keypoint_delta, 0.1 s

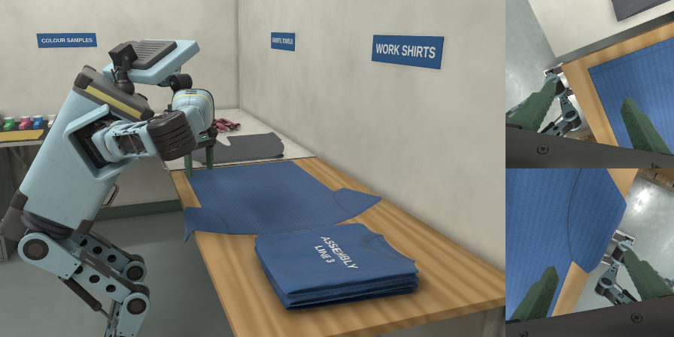R -168 421 1315, 1 100 1, -62 1 -78, 78. L -293 420 1809, 0 100 0, 96 0 -29, 78. Base. Camera 588, 0 30 95, 100 1 0

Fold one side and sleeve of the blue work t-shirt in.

R503526492504500486496500512 L506525495496500513504500488 B500500500
